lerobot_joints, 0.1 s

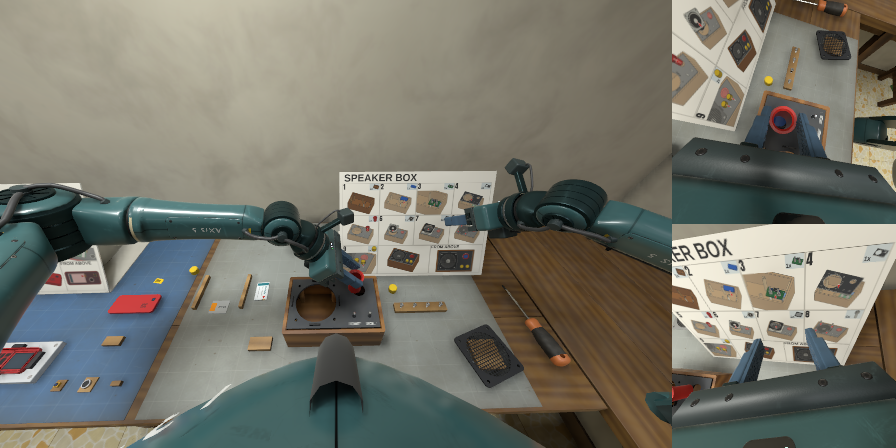R joints 55 76 -60 120 -122 51 35, 509 -299 216, 67 20 -72, 26 -96 -2, 58. L joints 83 32 -101 110 -93 39 -12, 399 -42 150, 3 -64 -76, -100 -6 1, 36. Torso joints 439. Base. Head 0 43. Camera 113 -1 570, 73 0 -68, 0 -100 0
{"right_j1.pos": 55.1, "right_j2.pos": 75.6, "right_j3.pos": -60.2, "right_j4.pos": 119.7, "right_j5.pos": -122.0, "right_j6.pos": 51.4, "right_j7.pos": 35.1, "right_grip.pos": 53, "left_j1.pos": 82.6, "left_j2.pos": 32.1, "left_j3.pos": -100.8, "left_j4.pos": 109.9, "left_j5.pos": -93.0, "left_j6.pos": 38.8, "left_j7.pos": -11.6, "left_grip.pos": 32, "t1.pos": 438.8, "forward.pos": 0.0, "left.pos": 0.0, "turn_left.pos": 0.0, "pan.pos": 0.1, "tilt.pos": 43.0}

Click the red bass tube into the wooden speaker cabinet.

{"right_j1.pos": 55.1, "right_j2.pos": 75.6, "right_j3.pos": -60.2, "right_j4.pos": 119.8, "right_j5.pos": -122.0, "right_j6.pos": 51.4, "right_j7.pos": 35.1, "right_grip.pos": 53, "left_j1.pos": 82.2, "left_j2.pos": 30.1, "left_j3.pos": -100.8, "left_j4.pos": 108.7, "left_j5.pos": -94.1, "left_j6.pos": 38.6, "left_j7.pos": -10.3, "left_grip.pos": 0, "t1.pos": 438.9, "forward.pos": -0.2, "left.pos": 0.0, "turn_left.pos": 0.0, "pan.pos": 0.1, "tilt.pos": 43.0}
